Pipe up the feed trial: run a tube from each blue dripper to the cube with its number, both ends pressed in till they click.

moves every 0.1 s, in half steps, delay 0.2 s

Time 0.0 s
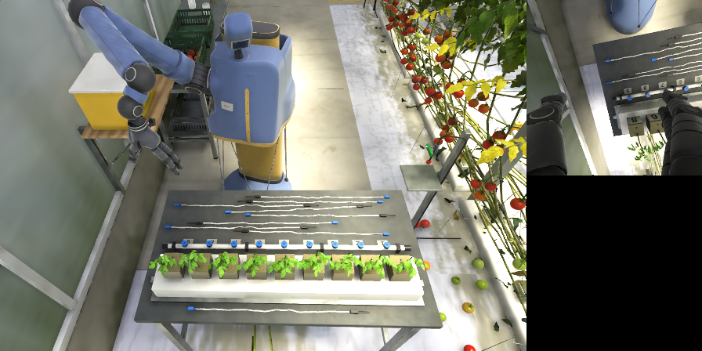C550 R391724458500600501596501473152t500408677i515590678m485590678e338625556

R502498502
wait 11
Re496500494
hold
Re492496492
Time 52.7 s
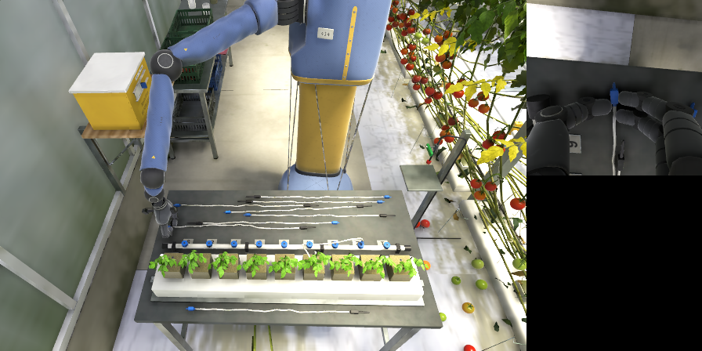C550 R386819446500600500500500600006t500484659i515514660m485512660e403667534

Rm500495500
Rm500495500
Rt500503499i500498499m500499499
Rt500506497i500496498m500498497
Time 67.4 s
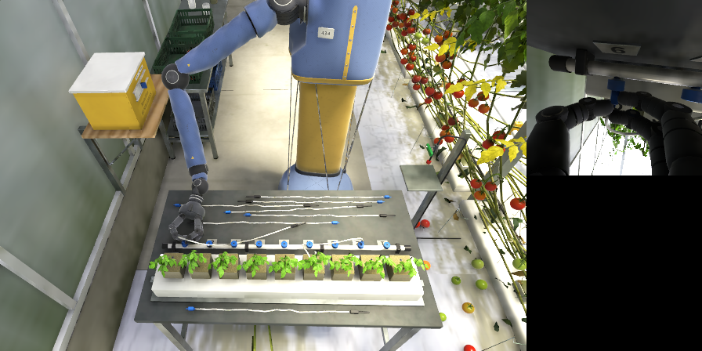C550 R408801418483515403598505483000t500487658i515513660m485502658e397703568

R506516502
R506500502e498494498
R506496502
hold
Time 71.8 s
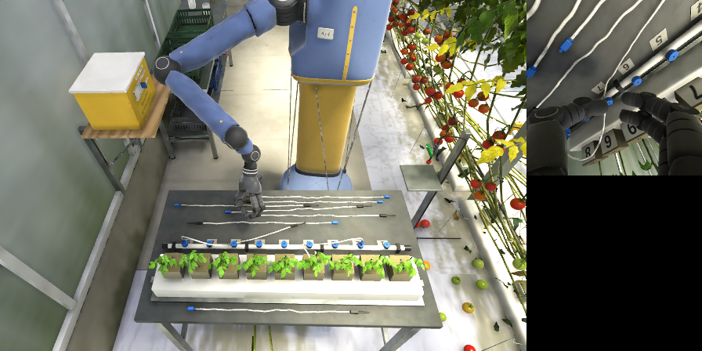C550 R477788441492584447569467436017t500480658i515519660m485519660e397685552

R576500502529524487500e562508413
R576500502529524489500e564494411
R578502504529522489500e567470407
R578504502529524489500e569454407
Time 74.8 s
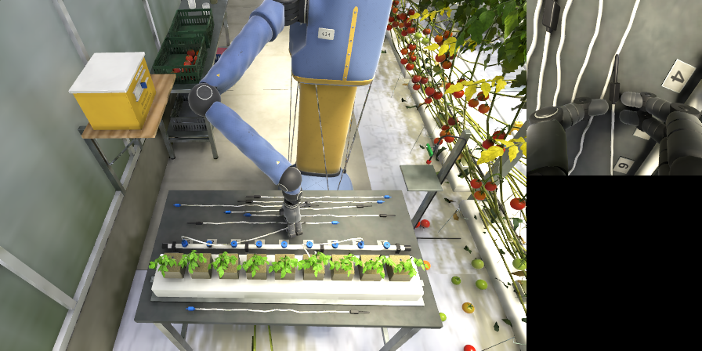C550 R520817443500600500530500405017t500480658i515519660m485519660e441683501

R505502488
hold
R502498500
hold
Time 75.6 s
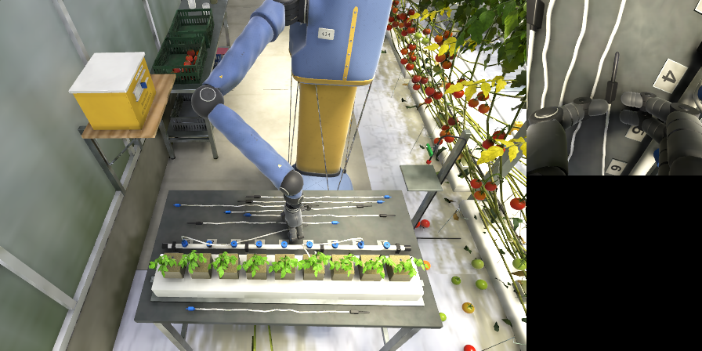C550 R521818440500600500530500405017t500480658i515519660m485519660e444684499

R502498502e504496496
hold
R502498502
hold
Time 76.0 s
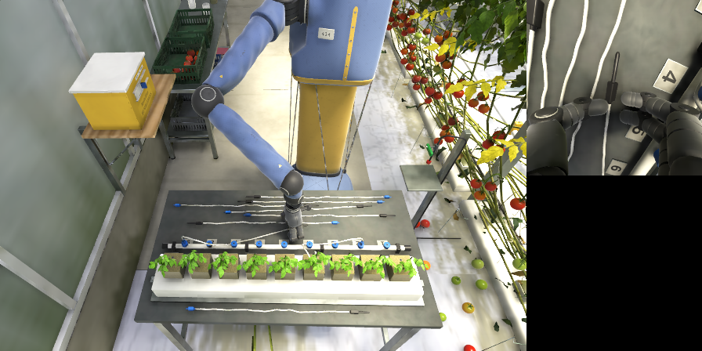C550 R521818440500600500530500405017t500480658i515519660m485519660e444683499

Rt500500501
hold
R508502502
R514506505i500497501m500496501
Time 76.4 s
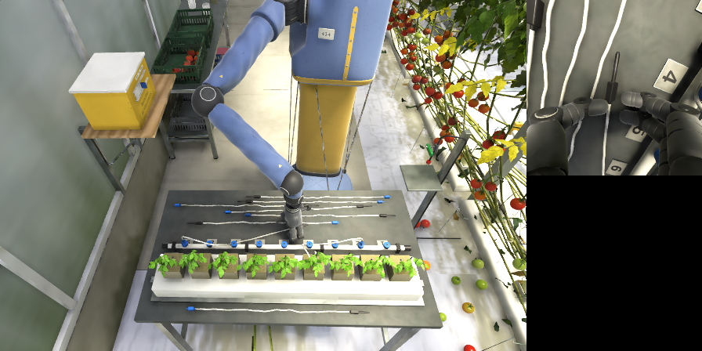C550 R521818440500600500530500405017t500480659i515519660m485519660e444683499

R512504505t500501500i500496501
Ri500495500m500495500
Ri500495500m500495500
Rt500499500i500495500m500495500
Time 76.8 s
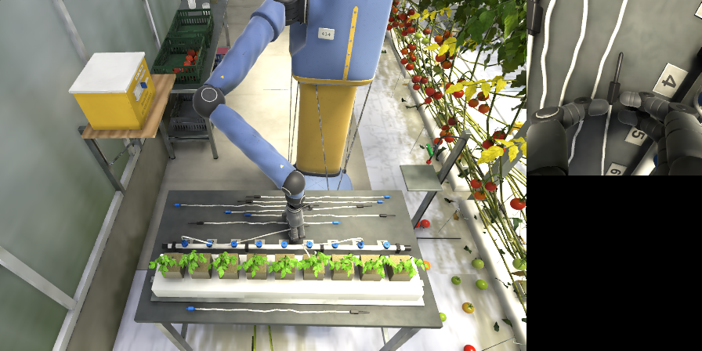C550 R523819440500600500530500405013t500480659i515516660m485516660e445684498

Ri500495500m500495500
Ri500501500m500495500
Rm500495500
R502502504m500496500
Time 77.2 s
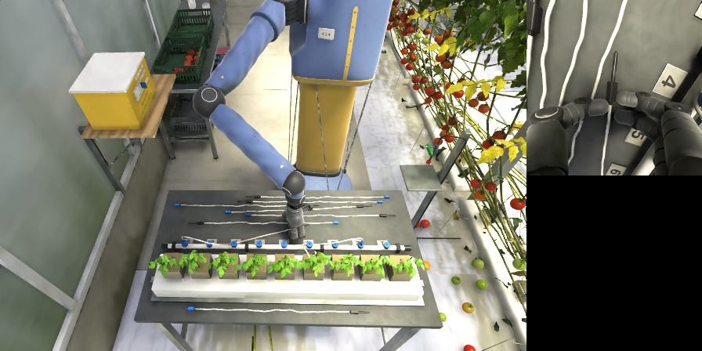C550 R523819440500600500530500405009t500480658i515512660m485510660e445684498

Rm500496501
Rm500496501
Rt500503500i500499500m500501500
Rt500505499i500497499m500499499
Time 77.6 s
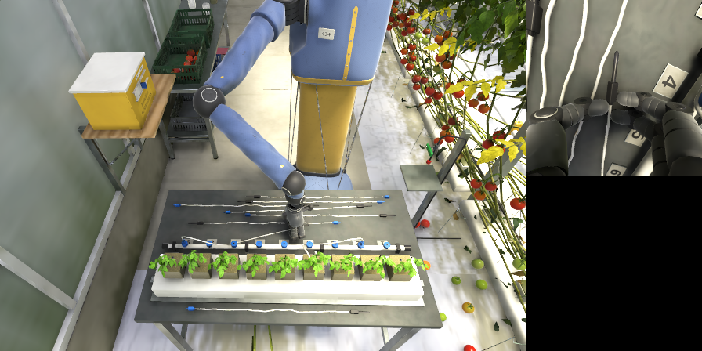C550 R523819440500600500530500405007t500480658i515513659m485505659e445684498

Rt500508497i500495498m500498498
hold
Rt500506498i500495499m500496499
hold
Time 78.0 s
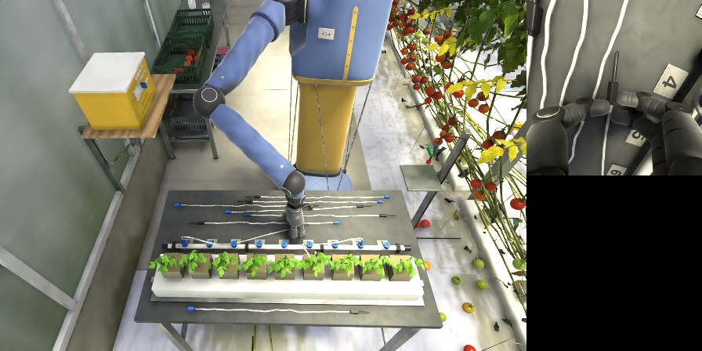C550 R523819440500600500530500405003t500483657i515513659m485505659e445684498

hold
Rt500506498
R502498502i500495498m500496498
R502486502
R500470502t500506497
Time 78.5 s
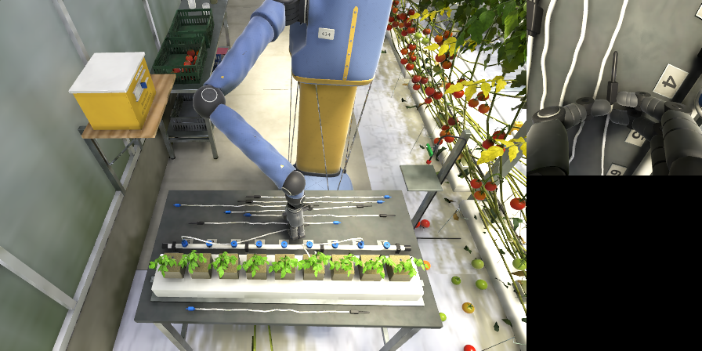C550 R523819440500600500530500405002t500484658i515512659m485504659e445684498

R494454502t500504498i500496499m500497499
R488444501498498502500t500503499i500497500m500498500
R476432499492492504500e465456512
R462424498484484503500m500498499e449446523
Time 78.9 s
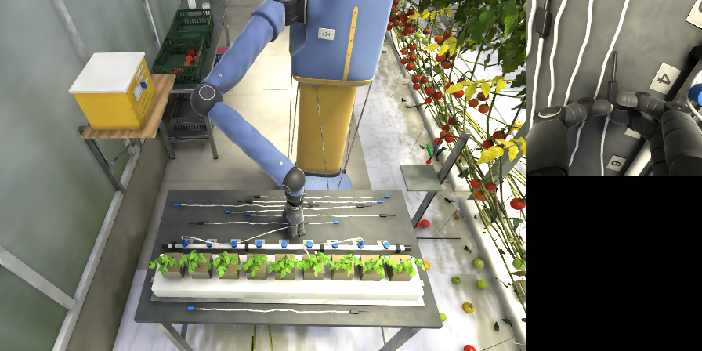C550 R522813440500600500530500405001t500484658i515512659m485504659e443681499

R454428498480478505500t500504498
R450436498478476509500i500496498m500497498
R446442495476476509500
R442444493473476511500
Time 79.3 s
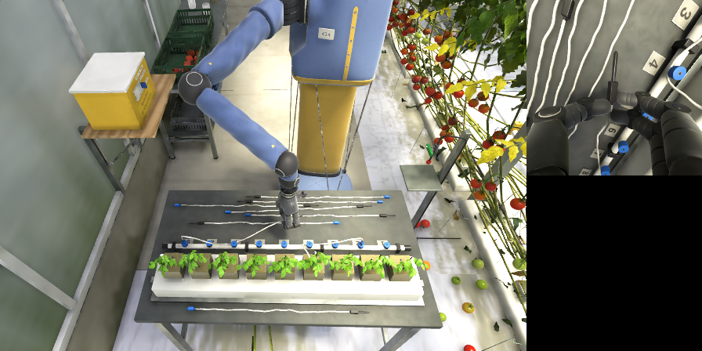C550 R514798439498599488541490409002t500484659i515512660m485504660e432670504

R440450491475476513500e443468549
R438452489475476513500e443472555
R437454487475476515500e443478559
R437456485475478515500t500505497e445480561
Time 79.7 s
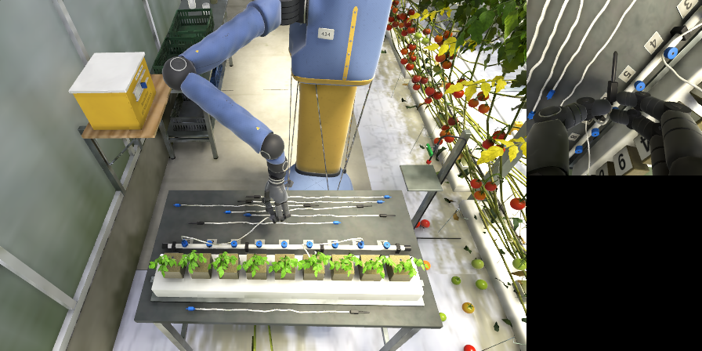C550 R501786437494595469558478422002t500484659i515512660m485504660e419662515

R439456479475478517500t500504498
R441456475475478519500
R443456471475480519500t500505498i500495498
R444456465475480519500t500506497m500496498e457490558
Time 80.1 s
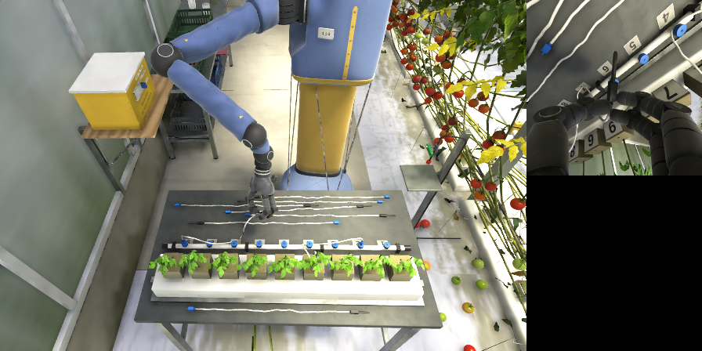C550 R486777432491586450574472438002t500484659i515512660m485504660e407656527

R448458461475480521500i500494498e465490550
R452458456475482521500t500507496m500495497
R458460450475482523500i500494497
R461462446473482525500
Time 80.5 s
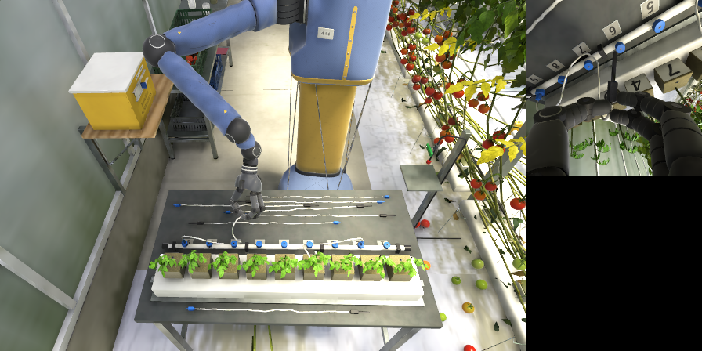C550 R473767424488574434586474456001t500484659i515512660m485504660e399654539

R463466442475484525500e489500513
R467470436475486525500e500502498
R473476431475486525500e511506483
R475488429475486525500e513526481
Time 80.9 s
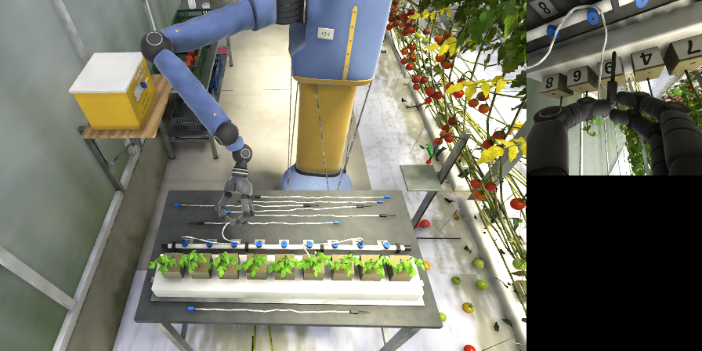C550 R463759411486559420595484471000t500484659i515511660m485504660e396653544

R481498431479490521500e517544477
R487510437485494515500
R494516450490496509500
R502522464
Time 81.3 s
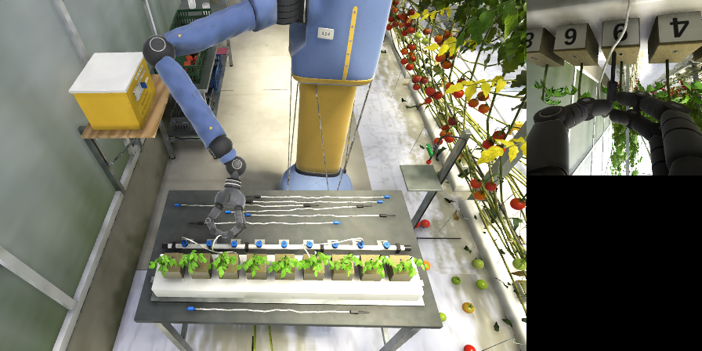C550 R457756395484542411598498482000t500484659i515511660m485503660e399657540

R503522480
R504518490t500505497i500496498m500497498
R502512498t500504498i500496499m500497499
Ri500497499m500498499
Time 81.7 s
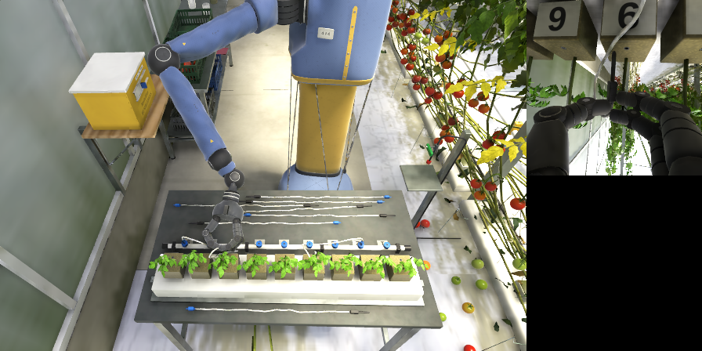C550 R456761386484538409599501483000t500484659i515511660m485503660e403662534

hold
hold
hold
hold
hold
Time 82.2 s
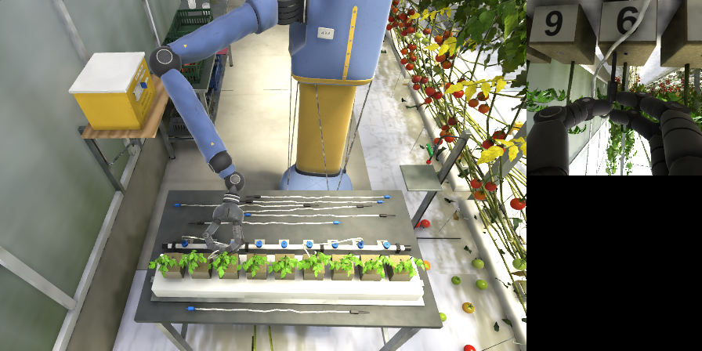C550 R456763386484538409599501483001t500484659i515512660m485504660e404663533

R514492497484502497500
R524490493472502495500e521548479
R520496499476502497500i500496498e517554489
R510500506482502501500t500505498i500495498m500497498e512548497
R504504510488500503500t500506497m500496498e510536496
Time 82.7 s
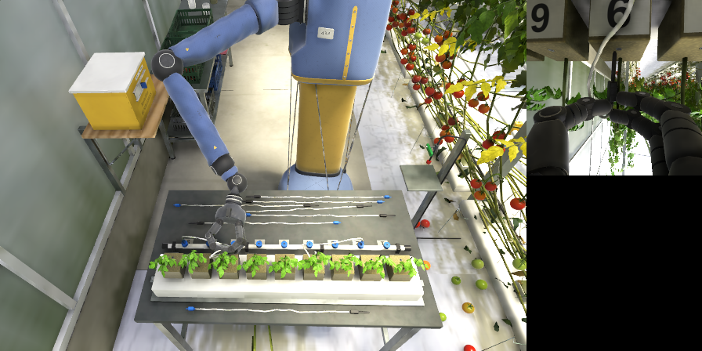C550 R458762385484529406598497483001t500484659i515512660m485504660e406667531

R502506510490500504500i500494498
R504506508490500504500i500495498
R504504504490500504500t500505497m500497498e510536498
R504506502492500504500t500504498i500496498e508542504
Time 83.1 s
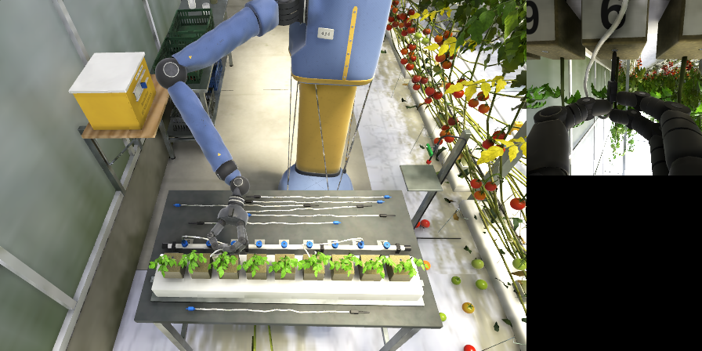C550 R459763386483520403598496482001t500484659i515512660m485504660e407674531

R502506504492500504500
hold
R504496502496500502500m500498499
hold
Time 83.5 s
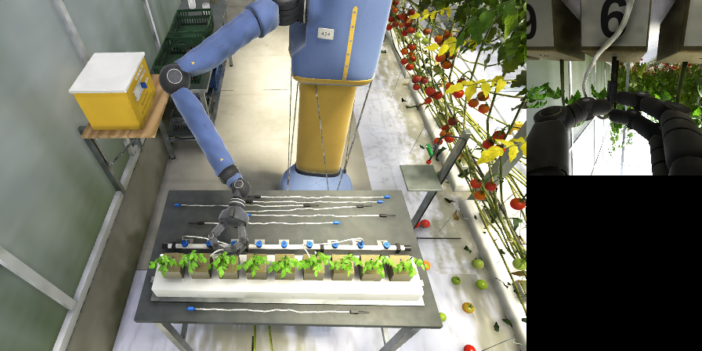C550 R459765386483514402598498483001t500484659i515512660m485503660e409681531

R502498502
Rt500505497i500495498m500497498
R504500506494500502500t500509495i500492496m500494496
R505502512488500503500t500513492i500489494m500490494
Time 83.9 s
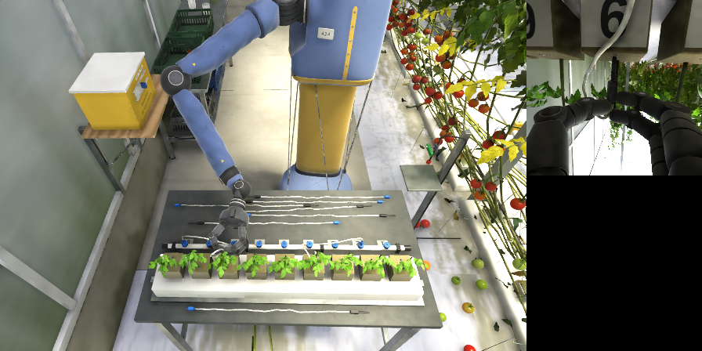C550 R459764386483512402598498483001t500484659i515512660m485504660e410682530

R503510512486500503500t500515491i500488493m500489493e518548499
R504518508486500501500t500517489i500486492m500488492e520560503
R504526506492500502500t500518488i500484492m500487491e516556507
R502534506t500520486i500483491m500485490
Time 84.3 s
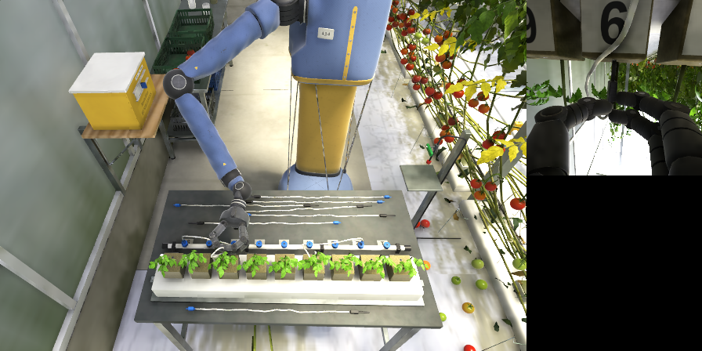C550 R459766388483505402599498483000t500486658i515510659m485502659e412687530

R500534504t500522484i500481490m500483488
R500544504t500524482i500479488m500481486
R500548502
R500538504t500524482
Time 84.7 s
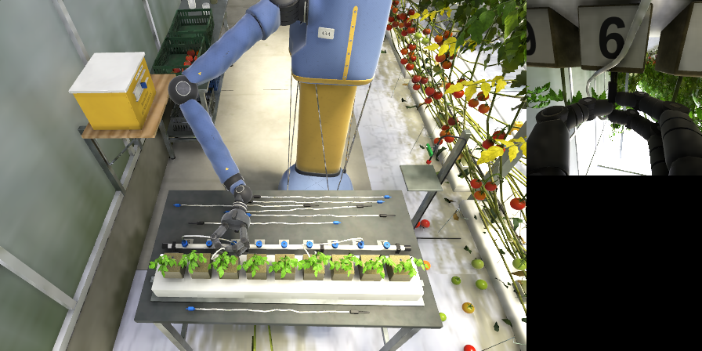C550 R460769388483502401599498483000t500487658i515510658m485501659e414694531

R500534506
R500532506
R500518506
R500502506
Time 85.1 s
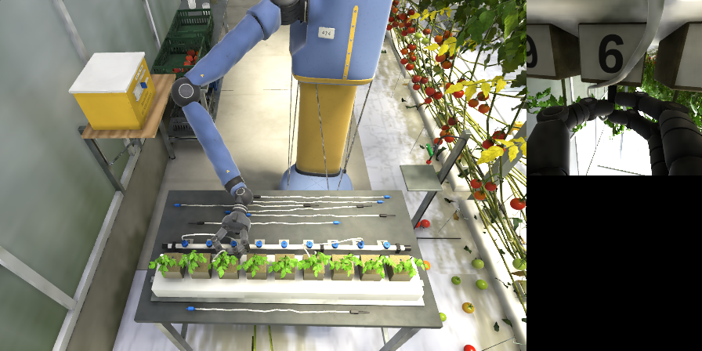C550 R460773388483501402598498483000t500488658i515509658m485502659e415697530

R500500506
Re504500496
R500500506
hold
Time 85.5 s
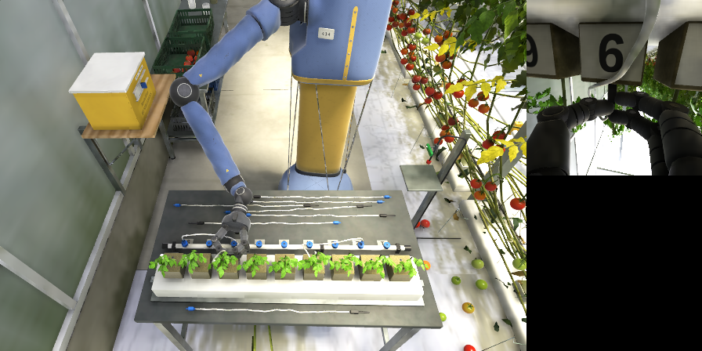C550 R460772388483503402598498483000t500488658i515509658m485502659e414696531

hold
Rt500516488i500487493m500490492
Rt500501497i500501499m500506498
Rt500490502i500511502m500518501
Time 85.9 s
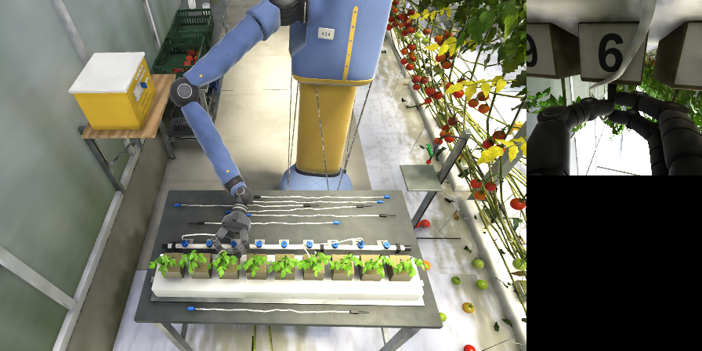C550 R460772388483502401598498483000t500488658i515509658m485502659e415696531

Rt500487502i500513501m500520501
Rt500488502i500512502m500519502
Rt500494500i500506501m500508501
Rt500499499i500501500m500502500
